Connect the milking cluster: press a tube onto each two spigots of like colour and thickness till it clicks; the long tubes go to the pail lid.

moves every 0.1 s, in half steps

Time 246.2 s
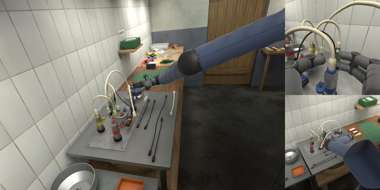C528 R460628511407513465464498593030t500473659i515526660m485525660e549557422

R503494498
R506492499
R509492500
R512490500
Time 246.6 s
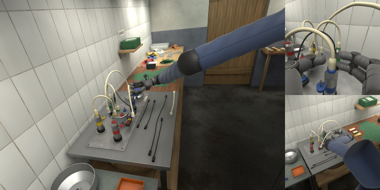C528 R461628512407513465464498593030t500473659i515526660m485525660e549557422

R515486503
R522482506
R527480507
R529478506498500497500
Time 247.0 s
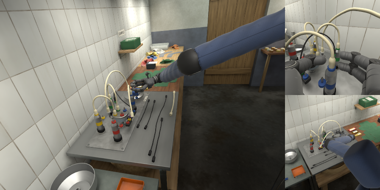C528 R465625513407513465465498594030t500473659i515526660m485525660e549556421

R526478506496500489500
R525476500494500478500
R526470492491500468500
R526464485493502463500
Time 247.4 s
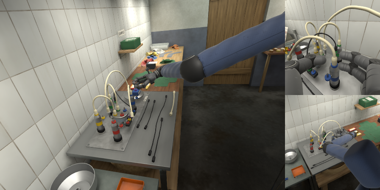C528 R469621513410526465465507593030t500473659i515526660m485525660e550562414

R526462481494506462500
R526462476496510461500t500499500i500501500m500501500
R525464472499514462500
R525466467504518466500t500498500i500502500m500502500
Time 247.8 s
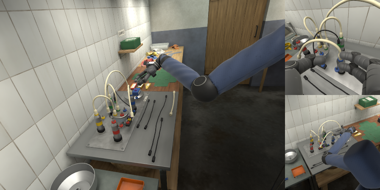C528 R475613508421554471478519596031t500472659i515526660m485526660e560582402

R527466462506524471500m500502500
R527468459508526474500t500497500i500503500m500503500
R525472458510528481500m500503500e585600484
R525476463513528486500t500496500i500504500m500504500e587590492
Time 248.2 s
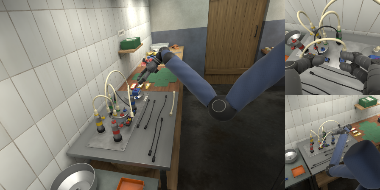C528 R480608499428569491500514599037t500469659i515529660m485529660e578606397

R523478464513528495500e588584496
R521482465513526499500e594582511
R521486465513526502500t500498500i500502500m500502500
R521486465515526505500
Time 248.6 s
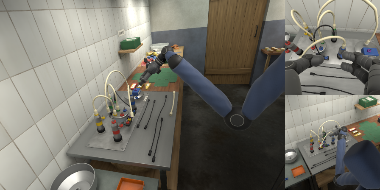C528 R484605492430571512521504598043t500466659i515532660m485532660e601625401

R521488465515526510500
R524492461516526516500e609558558
R525494456516526521500e607546554
R527502446516524528500
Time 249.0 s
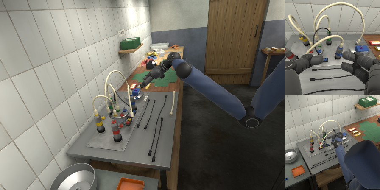C528 R489605483427560533539497592044t500466659i515533660m485533660e627639417

R528510445515520531500e593536445
R527518443510514534500e594536410
R524524449506506535500e602530408
R521532456502498536500e603524418
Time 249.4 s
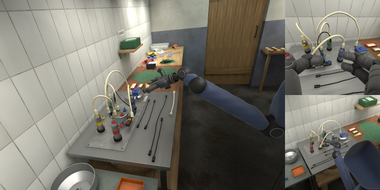C528 R494609472419540542547502588044t500466659i515533660m485533660e647646404

R518534462495490532500
R513540467491484528500
R511542471489478525500
R507546475487474521500
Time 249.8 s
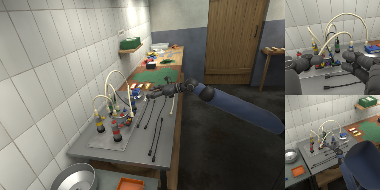C528 R496616466410528533538515591045t500466659i515533660m485533660e665649398

R504546479482472517500
R501548481479468512500
R498550485477466508500
R494552490475464505500
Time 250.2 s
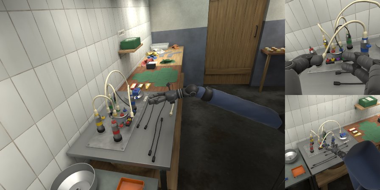C528 R495627461403521507514533593045t500466659i515533660m485533660e674650410

R491550492473462501500
R488546495474462499500
R485540497474462494500e458484600
R486528499477466492500e446480586
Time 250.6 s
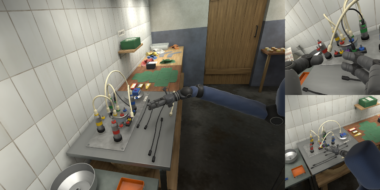C528 R492637459404521482494548587045t500466659i515533660m485533660e670649428

R487516498479470491500e447478581
R490508499484474493500e454478572
R493502499489480493500e459480562
R498500501493488495500
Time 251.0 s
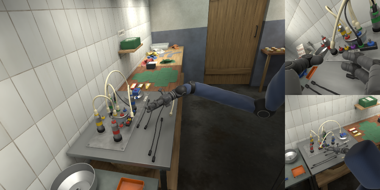C528 R489640458410523462482559578045t500466659i515533660m485533660e662645441

hold
hold
hold
hold
hold
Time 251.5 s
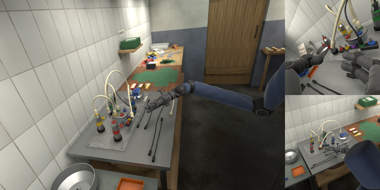C528 R490640458411523461481560578045t500466659i515533660m485533660e660644443

hold
R500498500
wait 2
R503496498
hold
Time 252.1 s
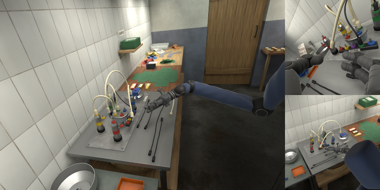C528 R489640459411523461481560578045t500466659i515533660m485533660e660644443

R496496498t500506500i500495500m500495500
R481496495499502503500
R467496491i500495500m500495500
R462496490498504504500t500502499i500498499m500498499
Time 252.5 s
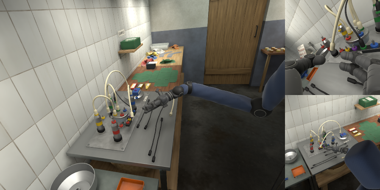C528 R484640457410521461481560577034t500471659i515528660m485528660e657644442

R460492491498504504500t500499500i500499500m500498500
R462494490498504504500t500501499i500497499m500497499
R461494492498504504500t500500501i500499500m500499500
R462496490498504504500
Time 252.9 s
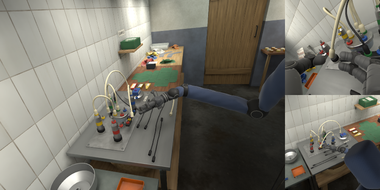C528 R475639456409518463481562576032t500472659i515526660m485526659e650643439

R462496490498506504500
R463494491
R465494490499504503500
R467498491t500500499
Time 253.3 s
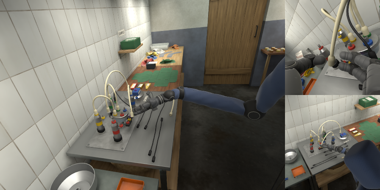C528 R467639454407515465482562576032t500472659i515526660m485526659e644642436

R475500489
R482500492
R489498493
hold
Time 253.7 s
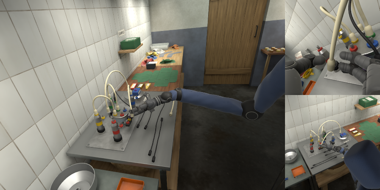C528 R463640453407515466482562576032t500472658i515526660m485526659e640641435

hold
R502496499t500503500i500498500m500498500
Rt500505500i500495500m500496500
hold
Rt500504500i500495500m500496500
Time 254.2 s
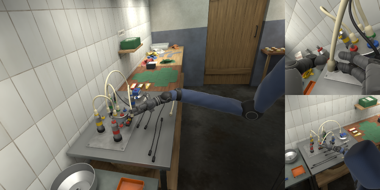C528 R462640453407515466482562576024t500476658i515522660m485523659e640641435

Ri500495500m500496500
Rt500502500i500495500m500496500
Rt500503500i500495500m500496500
Rt500503500i500495500m500496500
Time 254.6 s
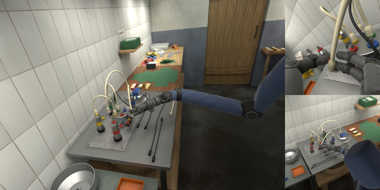C528 R462640453407515466482562576017t500479658i515517660m485519660e640641435

Rt500499500i500496500m500499500
Rt500503498i500498499m500497499
Rt500510494i500493496m500492496
Rt500516492i500490494m500487494
